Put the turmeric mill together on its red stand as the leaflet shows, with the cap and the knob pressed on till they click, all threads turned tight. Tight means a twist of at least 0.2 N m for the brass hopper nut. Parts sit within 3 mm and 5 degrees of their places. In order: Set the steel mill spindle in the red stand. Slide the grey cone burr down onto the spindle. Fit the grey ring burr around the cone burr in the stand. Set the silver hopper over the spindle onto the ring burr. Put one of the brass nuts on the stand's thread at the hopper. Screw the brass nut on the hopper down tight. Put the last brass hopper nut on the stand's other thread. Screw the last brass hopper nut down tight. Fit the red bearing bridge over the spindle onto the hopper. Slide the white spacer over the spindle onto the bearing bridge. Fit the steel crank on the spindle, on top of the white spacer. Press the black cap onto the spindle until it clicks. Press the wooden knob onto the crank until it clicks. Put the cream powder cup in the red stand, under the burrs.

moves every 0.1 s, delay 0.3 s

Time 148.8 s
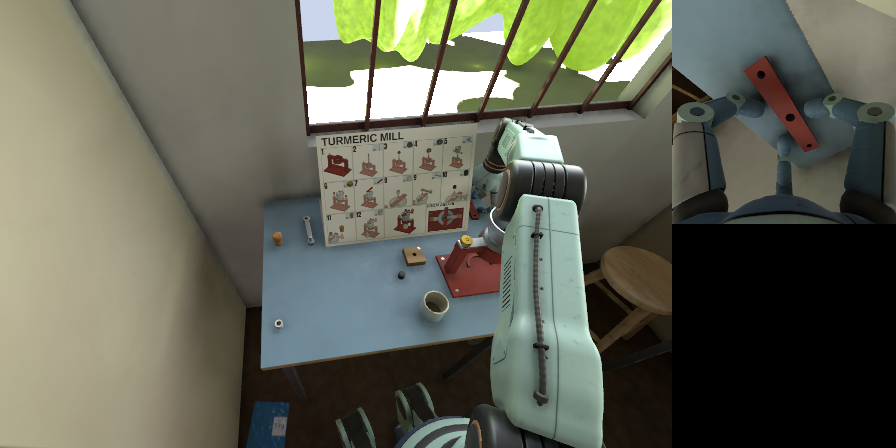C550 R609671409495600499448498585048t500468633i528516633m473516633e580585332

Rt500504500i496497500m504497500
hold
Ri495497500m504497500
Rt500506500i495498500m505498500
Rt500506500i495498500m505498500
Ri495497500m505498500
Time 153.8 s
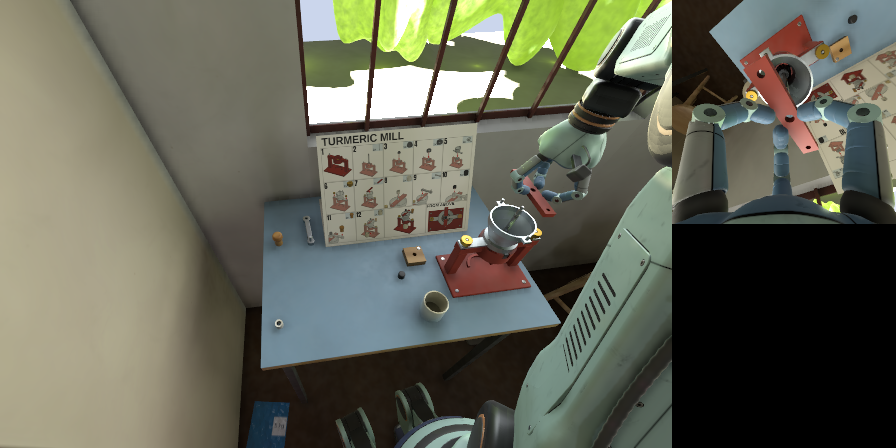C550 R599605351495600499440498580022t500481631i521512632m487503630e558517282

hold
hold
hold
R500501500499499501500m507503497
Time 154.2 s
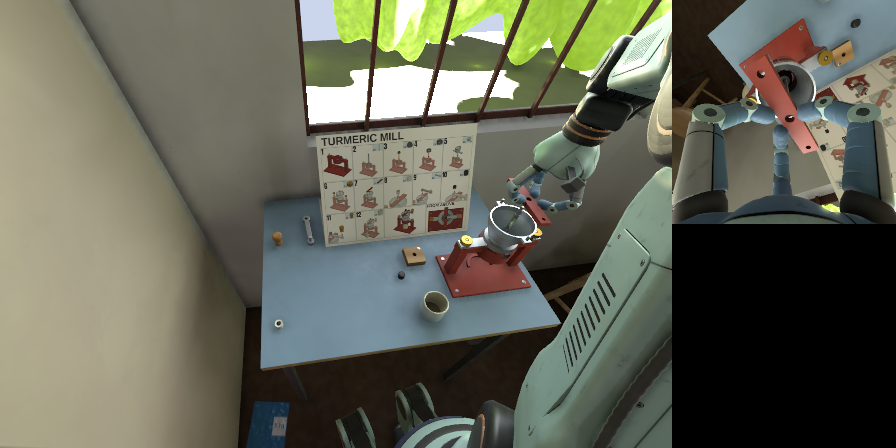C550 R599608351495600498440498580022t500481631i521512632m487503630e558517283

R499502500499499502500t500502499
R499502501498499503500
R499502501
R500503500499499501500
R500504500
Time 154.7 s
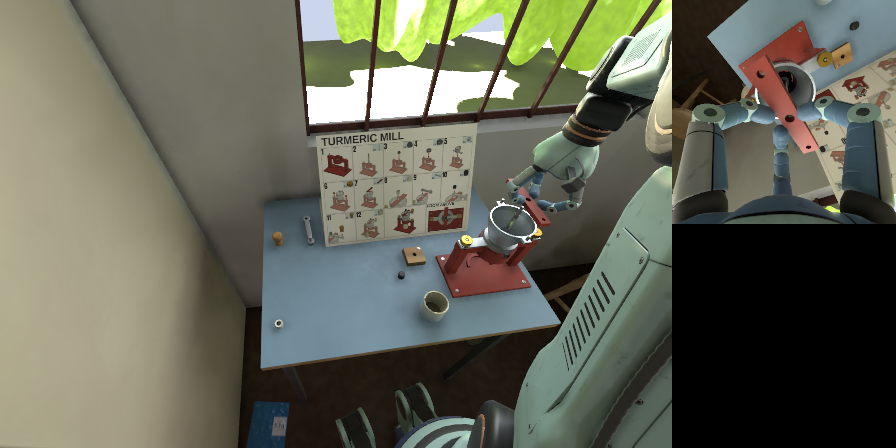C550 R598609351493600497439498579022t500481631i521512632m487503630e559518284

R500504500
R500505500
R500505500
R500504500
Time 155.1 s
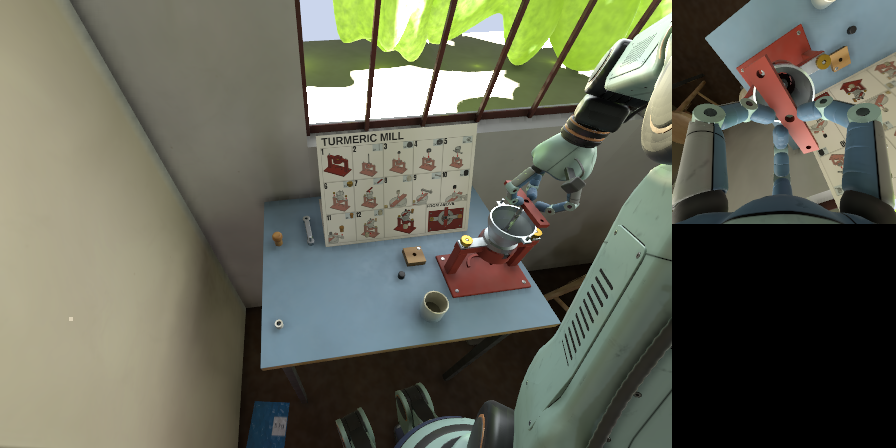C550 R598610351491600495438498578022t500481631i521512632m487503630e560518285

R500504500
R500505500
R500505500
R500505500
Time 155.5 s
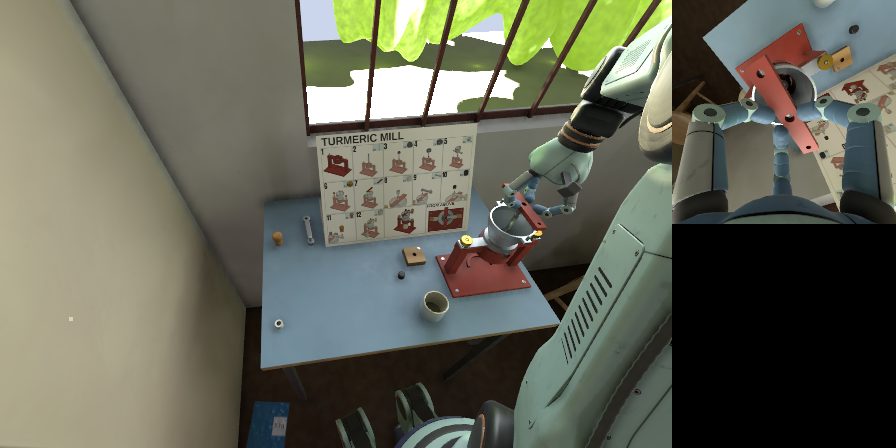C550 R598612351491600495438498578022t500481631i521512632m487503630e560519286

R500505499
R500505499
R500505500
R500505500
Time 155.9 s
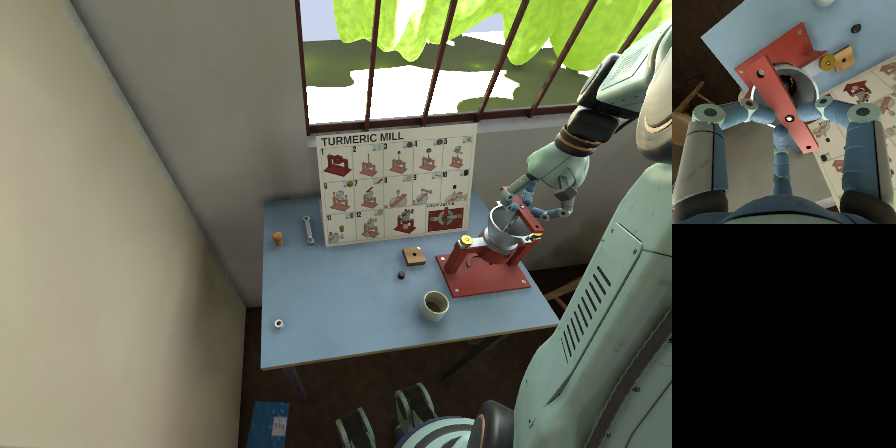C550 R598615351491600495438498578022t500481631i521512632m487503630e561519286

R500505500
R500504501
R500504501
R500504501
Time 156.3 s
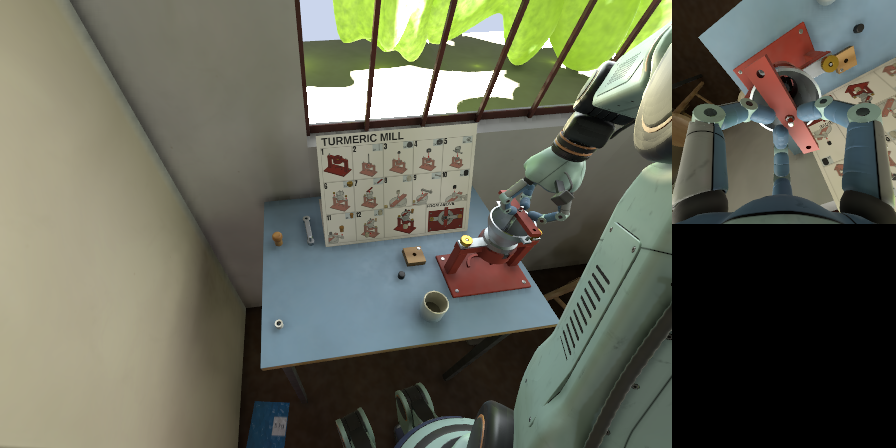C550 R598617351491600495438498578022t500481631i521512632m487503630e561520287

R500504500
R500504500
R500505500
R500500500i489494494m507504498
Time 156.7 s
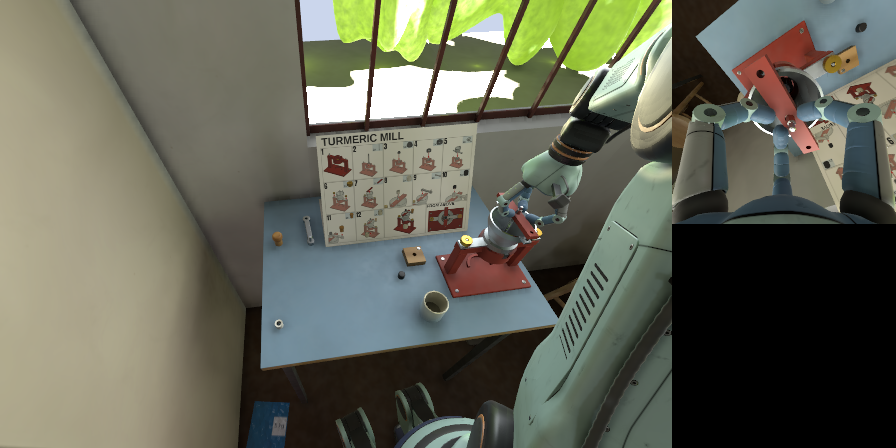C550 R598619351491600495438498578022t500481631i521512632m487503630e561520288

hold
hold
hold
hold
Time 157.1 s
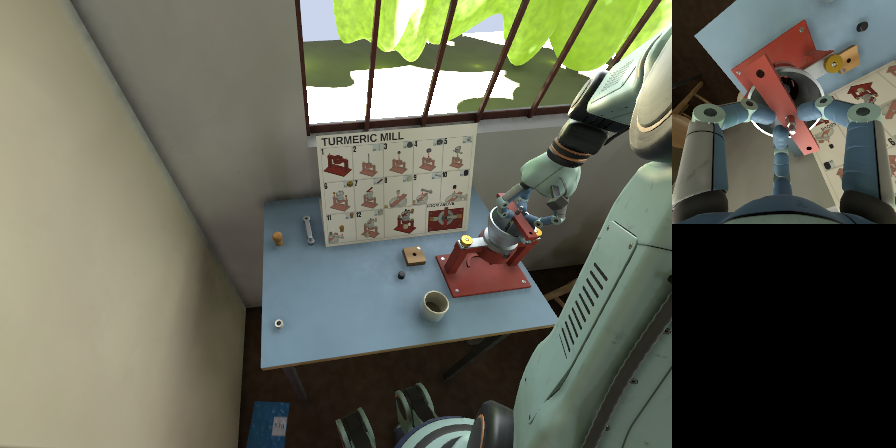C550 R598620351491600495438498578022t500481631i521512632m487503630e562520288

hold
R500498500
R500496500
hold
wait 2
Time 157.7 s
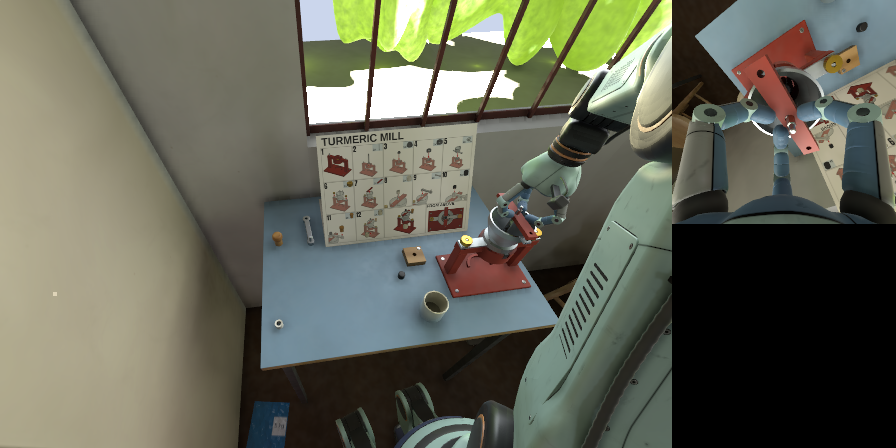C550 R598619351491600495438498578022t500481631i521512632m487503630e561520288

R500499500502500492500
R500498500504499486500
R498498500503499490500
hold
